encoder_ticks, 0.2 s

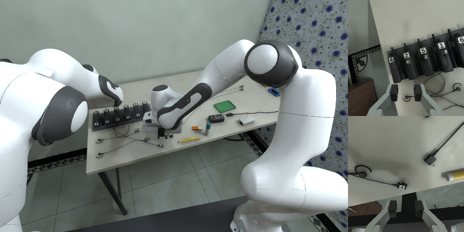R joints -17 35 49 125 -32 41 -115, 497 -58 68, -14 3 -99, -19 -98 0, 30. L joints -123 -30 134 120 27 16 -194, 710 249 184, 45 9 -89, -12 -98 -16, 26. Camera -83 -15 760, 72 -13 -68, -18 -98 0
1854,2449,2607,3473,1679,2518,744,30,649,1711,3573,3409,2355,2230,-163,26

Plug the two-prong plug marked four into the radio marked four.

1867,2450,2593,3468,1689,2507,792,30,793,1787,3448,3517,2214,2159,-125,26
